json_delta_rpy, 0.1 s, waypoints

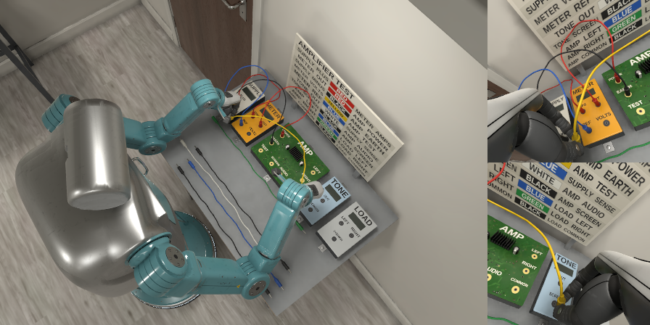R 502 -255 175, -15 12 -98, 96 -24 -17, 1, tips 16 35 124, 16 57 126, 6 44 64. L 481 109 175, -14 -12 -98, -95 -28 17, 0, tips 15 -36 124, 16 -58 126, 7 -45 64. Base. Camera 156 -425 1348, 21 30 -93, 81 -58 0

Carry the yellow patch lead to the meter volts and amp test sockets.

{"right": {"position": {"x": 9.5, "y": 43.2, "z": 1.0}, "rotation": {"roll": 8.9, "pitch": -0.3, "yaw": -2.0}, "grip": 0.00, "thumb": {"thumb_x": 0.8, "thumb_y": 6.5, "thumb_z": -1.9}, "index": {"index_x": 1.0, "index_y": -6.5, "index_z": -2.0}, "middle": {"middle_x": -0.1, "middle_y": 1.0, "middle_z": -1.1}}, "left": {"position": {"x": 5.3, "y": -4.9, "z": 0.8}, "rotation": {"roll": -8.7, "pitch": -0.4, "yaw": 2.2}, "grip": 0.00, "thumb": {"thumb_x": 0.9, "thumb_y": -7.1, "thumb_z": -1.8}, "index": {"index_x": 1.1, "index_y": 7.9, "index_z": -2.6}, "middle": {"middle_x": 0.0, "middle_y": 0.0, "middle_z": -0.3}}, "base": {"forward": 0.2, "left": -0.2, "turn_left": 0.0}}
